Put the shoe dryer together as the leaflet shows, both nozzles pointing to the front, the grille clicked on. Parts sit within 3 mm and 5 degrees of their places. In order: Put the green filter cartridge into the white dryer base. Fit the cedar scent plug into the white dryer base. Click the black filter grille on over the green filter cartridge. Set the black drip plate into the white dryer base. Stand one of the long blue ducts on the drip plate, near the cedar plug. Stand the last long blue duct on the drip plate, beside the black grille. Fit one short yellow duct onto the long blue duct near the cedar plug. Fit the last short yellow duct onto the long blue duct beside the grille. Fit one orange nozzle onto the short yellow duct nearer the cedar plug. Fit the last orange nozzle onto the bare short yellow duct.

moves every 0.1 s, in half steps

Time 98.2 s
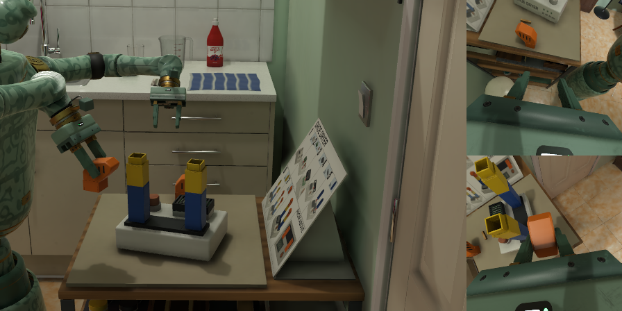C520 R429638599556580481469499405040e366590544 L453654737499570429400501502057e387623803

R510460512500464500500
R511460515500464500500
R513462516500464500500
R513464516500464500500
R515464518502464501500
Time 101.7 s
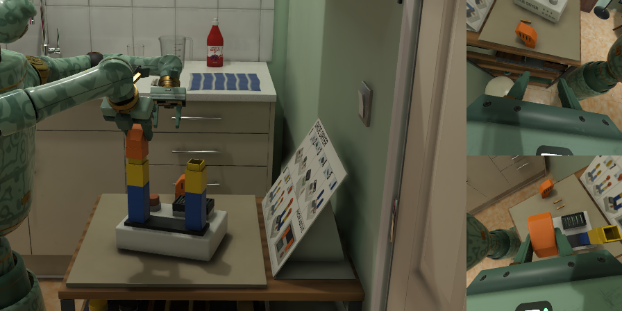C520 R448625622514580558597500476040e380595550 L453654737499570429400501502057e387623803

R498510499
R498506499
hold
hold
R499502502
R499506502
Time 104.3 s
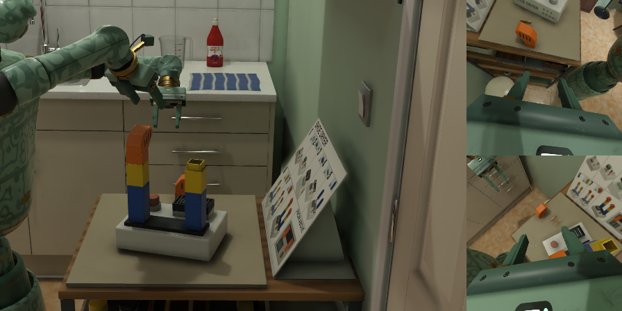C520 R452610643533577554585500447067e386584559 L453654737499570429400501502057e387623803

R520496601506532496500
R521500599506532496500
R521506599506534496500
R519510597504534495500
R519518597504532495500
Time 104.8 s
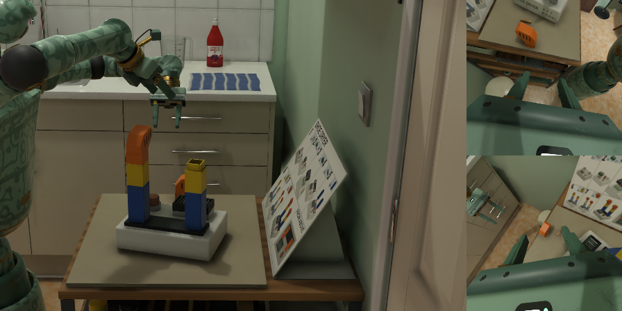C520 R458612669551574544565500424067e395574579 L453654737499570429400501502057e387623803

R521528593505532493500
R518544584505532493500
R515558574504532495500
R513576556502532494500
R509590538502532494500e518512584
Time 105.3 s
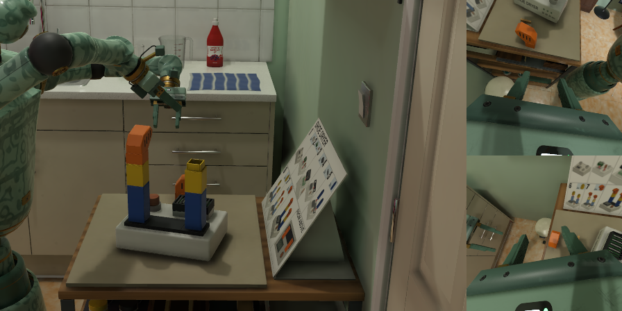C520 R463628689565571528540500408067e403572604 L453654737499570429400501502057e387623803

R506596517502532494500e517520568
R504598501502532494500
R504600495502532494500
R505602493500534494500
R507600494500532494500
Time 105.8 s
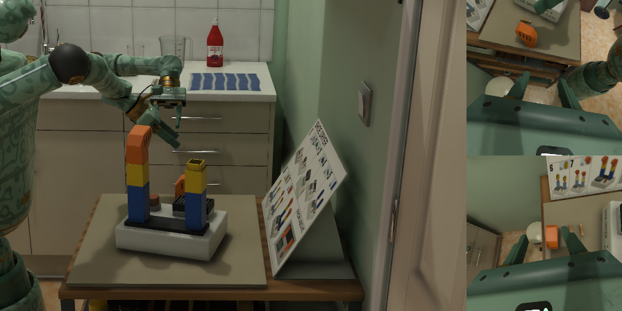C520 R464655689574567508511500401067e408581622 L453654737499570429400500502057e387623803

R509598493500530494500
R515582493500524496500
R519562494501516498500e508548535
R517548496e504532523
R513534499e505526510
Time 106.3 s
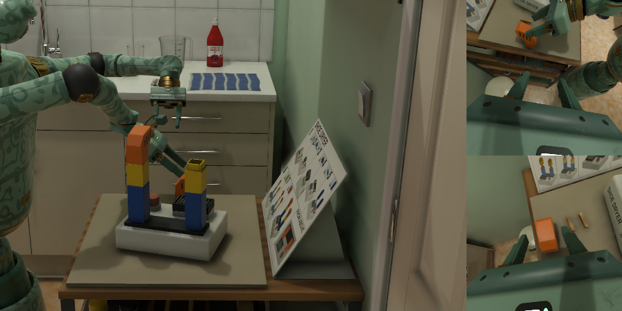C520 R469674688576565496495500400067e411595633 L453654737499570429400500502057e387623803

R506516500
R501504498
hold
hold
R504508500
R509516499
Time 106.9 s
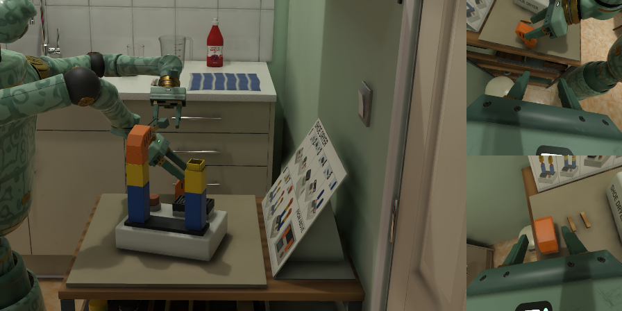C520 R470676688576565496495500400067e412598633 L453654737499570429400501502057e387623803

R511522500
R513522500e507530498
R511522500e508534495
R510518497e507528494
R507514498e504520495
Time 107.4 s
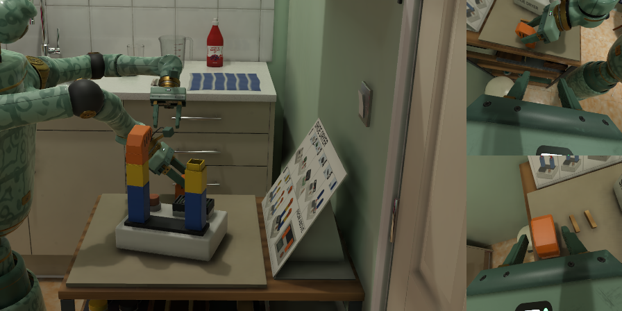C520 R473682688576565496495500400067e414605633 L453654737499570429400501502057e387623803

R504510500
hold
hold
R498498499500500500460
R498498499500500500460
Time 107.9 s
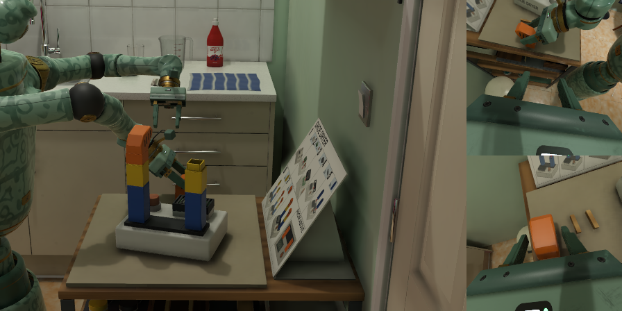C520 R474683688576565496495500400053e414607632 L453654737499570429400501502057e387623803

R500498500500500500460
R500498500500500500490
R498498499500500500490
R498490499500500500490
R500480500
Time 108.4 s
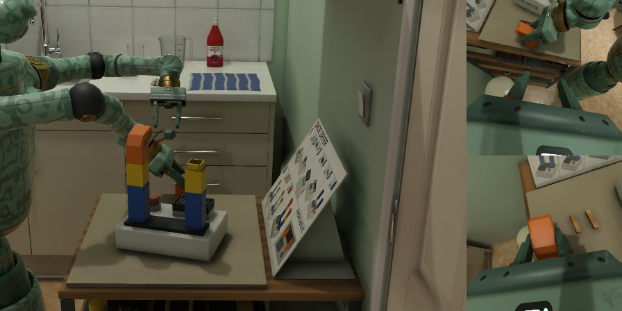C520 R474683688576565496495500400040e414606632 L453654737499570429400501502057e387623803

R500470500
R498466499
R498476499
hold
hold
hold
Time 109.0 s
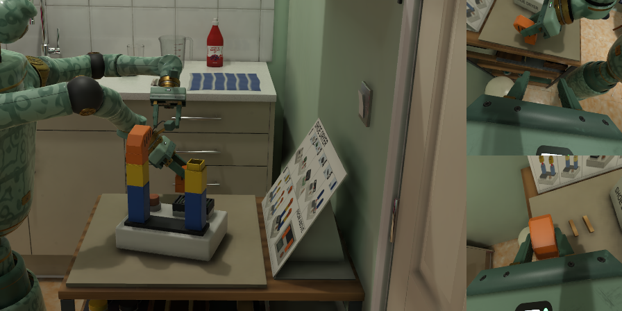C520 R474677688575565496495500400040e414602631 L453654737499570429400500502057e387623803

hold
R499478504500494500500
R498454506500488500500
R498428506500480500500
R498410506500474500500
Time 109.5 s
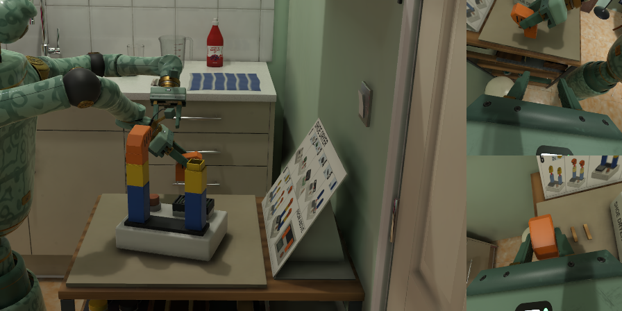C520 R474666689575565505507500400040e413596627 L453654737499570429400501502057e387623803

R498398506500470500500
R498394506500468500500e484438447
R499394504500468500500
R499394502500468500500
R500396489500468500500
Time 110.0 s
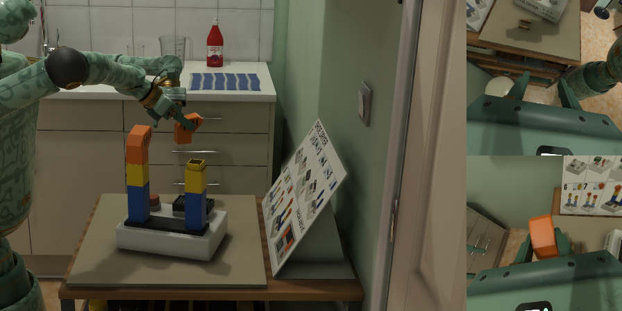C520 R474637690571566527536500407040e409582612 L453654737499570429400501502057e387623803

R502404471502470501500
R506414449502468501500
R510428433500468500500
R511446419500470500500
R513462409500468500500
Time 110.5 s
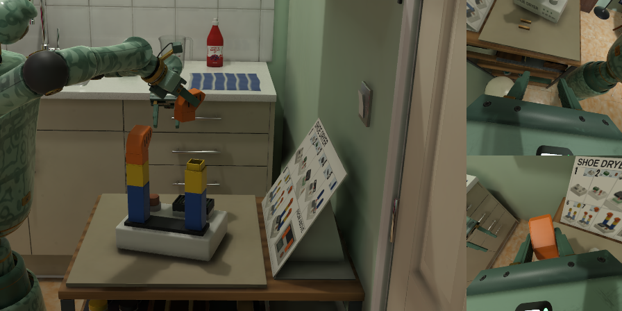C520 R476617673560565547561501421040e404579590 L453654737499570429400501502057e387623803

R512476404500468500500
R513484402500468500500
R511492402500468500500
R511498402500468500500
R511500402498468499500
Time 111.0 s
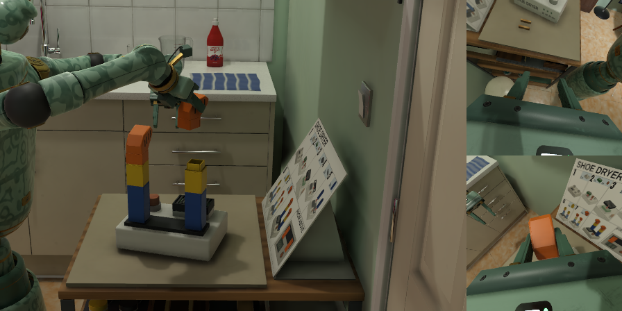C520 R479614646544564563581501442040e399591570 L453654737499570429400501502057e387623803

R512502400499468497500
R511506402501468498500
R510508404500468500500
R510512410498470499500
R509518420498474499500
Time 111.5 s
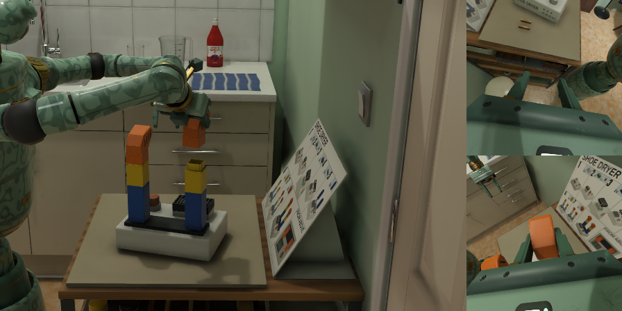C520 R482617620525564573594500467040e399598566 L453654737499570429400501502057e387623803

R504522444498480499500
R501524468498486499500
R500516487
hold
hold
hold
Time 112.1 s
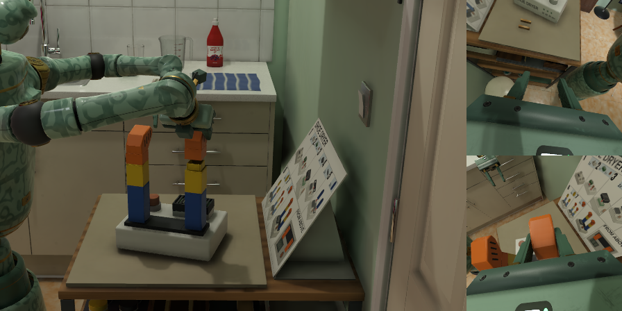C520 R483620614519564574597500475040e401600569 L453654737499570429400501502057e387623803

R500504500
R500508500
R498510499500498500500
R498510499
R498510499
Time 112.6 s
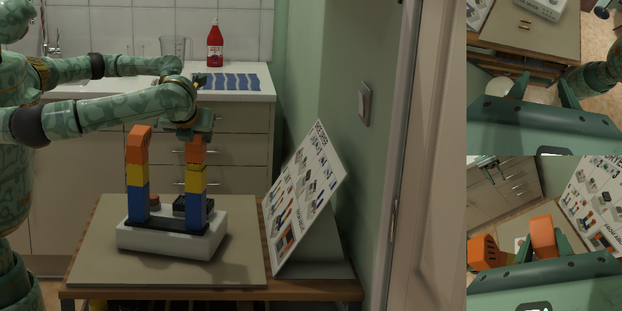C520 R483623614519564574597500476040e402601569 L453654737499570429400501502057e387623803

R498508499
R500508500
R499510502
hold
hold
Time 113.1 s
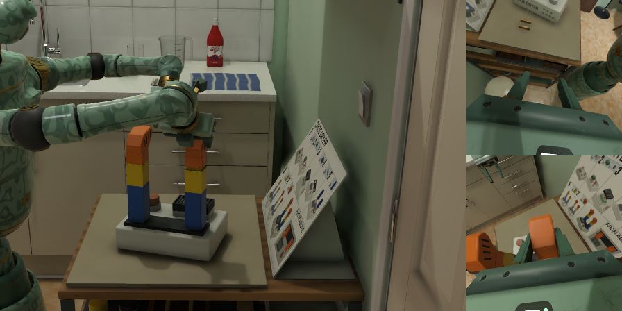C520 R483625614519564574597500476040e402603568 L453654737499570429400500502057e387623803

R498498499
hold
hold
R497502501
R497506501
R500508500
